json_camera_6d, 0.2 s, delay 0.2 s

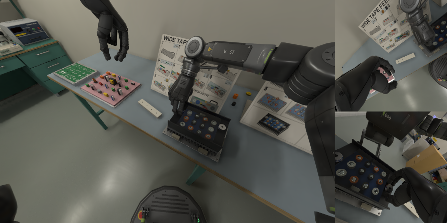R 60 -13 478, 0 64 77, -54 65 -54, 31, tips 15 24 124, 24 69 125, 6 69 125, -10 41 65, -21 39 58. L -165 -170 341, -25 84 48, -46 34 -82, 23, tips 15 -28 124, 23 -66 125, 7 -66 126, -10 -41 66, -21 -40 59. Base. Head 4 42. Camera 454, -1 -64 -77
{"right": {"position": [0.060, -0.013, 0.478], "rotation": [0.841, 0.415, -0.346, -0.540, 0.649, -0.535], "gripper": 0.031, "thumb": [0.015, 0.024, 0.124], "index": [0.024, 0.069, 0.125], "middle": [0.006, 0.069, 0.125], "ring": [-0.010, 0.041, 0.065], "little": [-0.021, 0.039, 0.058]}, "left": {"position": [-0.165, -0.170, 0.341], "rotation": [0.855, 0.424, -0.300, -0.457, 0.339, -0.822], "gripper": 0.023, "thumb": [0.015, -0.028, 0.124], "index": [0.023, -0.066, 0.125], "middle": [0.007, -0.066, 0.126], "ring": [-0.010, -0.041, 0.066], "little": [-0.021, -0.040, 0.059]}, "base": [0.000, 0.000, 0.000], "head": [0.071, 0.732]}

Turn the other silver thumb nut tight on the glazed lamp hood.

{"right": {"position": [0.058, -0.013, 0.478], "rotation": [0.960, -0.221, 0.175, 0.281, 0.738, -0.613], "gripper": 0.031, "thumb": [0.015, 0.024, 0.124], "index": [0.024, 0.069, 0.125], "middle": [0.006, 0.069, 0.125], "ring": [-0.010, 0.040, 0.066], "little": [-0.021, 0.039, 0.059]}, "left": {"position": [-0.166, -0.170, 0.341], "rotation": [0.855, 0.424, -0.300, -0.457, 0.339, -0.823], "gripper": 0.023, "thumb": [0.015, -0.028, 0.124], "index": [0.023, -0.066, 0.125], "middle": [0.007, -0.065, 0.125], "ring": [-0.010, -0.041, 0.066], "little": [-0.021, -0.040, 0.059]}, "base": [0.000, 0.000, 0.000], "head": [0.072, 0.731]}
